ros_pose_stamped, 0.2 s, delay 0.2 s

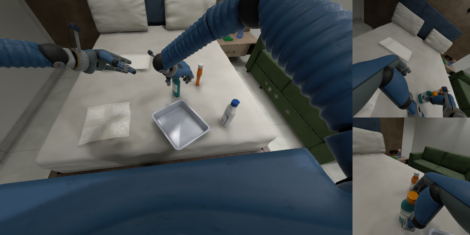R 845 -101 150, 35 8 -93, 40 -91 7, 95, tips 27 12 199, 37 133 200, 7 133 200, -22 133 194. L 766 172 320, 11 -85 -52, -90 -30 31, 154, tips 26 17 196, 37 -167 199, 7 -168 200, -22 -169 194. Camera 94 -6 734, 58 -7 -81, -12 -99 0
right_pose: {position: {x: 0.8446, y: -0.1005, z: 0.1500}, orientation: {x: -0.960, y: -0.210, z: -0.184, w: 0.002}}
right_gripper: {position: 0.0952}
right_thumb: {thumb_x: 0.0267, thumb_y: 0.0121, thumb_z: 0.1985}
right_index: {index_x: 0.0368, index_y: 0.1333, index_z: 0.2000}
right_middle: {middle_x: 0.0072, middle_y: 0.1330, middle_z: 0.1999}
right_ring: {ring_x: -0.0218, ring_y: 0.1333, ring_z: 0.1936}
left_pose: {position: {x: 0.7660, y: 0.1724, z: 0.3201}, orientation: {x: 0.748, y: -0.446, z: 0.304, w: 0.387}}
left_gripper: {position: 0.1536}
left_thumb: {thumb_x: 0.0264, thumb_y: 0.0173, thumb_z: 0.1964}
left_index: {index_x: 0.0371, index_y: -0.1670, index_z: 0.1985}
left_middle: {middle_x: 0.0070, middle_y: -0.1676, middle_z: 0.1996}
left_ring: {ring_x: -0.0221, ring_y: -0.1686, ring_z: 0.1937}

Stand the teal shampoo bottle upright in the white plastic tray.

right_pose: {position: {x: 0.8490, y: -0.0987, z: 0.1287}, orientation: {x: -0.960, y: -0.210, z: -0.186, w: 0.002}}
right_gripper: {position: 0.0708}
right_thumb: {thumb_x: 0.0267, thumb_y: 0.0272, thumb_z: 0.1985}
right_index: {index_x: 0.0367, index_y: 0.1219, index_z: 0.2000}
right_middle: {middle_x: 0.0072, middle_y: 0.1221, middle_z: 0.1999}
right_ring: {ring_x: -0.0218, ring_y: 0.1225, ring_z: 0.1936}
left_pose: {position: {x: 0.7660, y: 0.1724, z: 0.3199}, orientation: {x: 0.748, y: -0.446, z: 0.304, w: 0.387}}
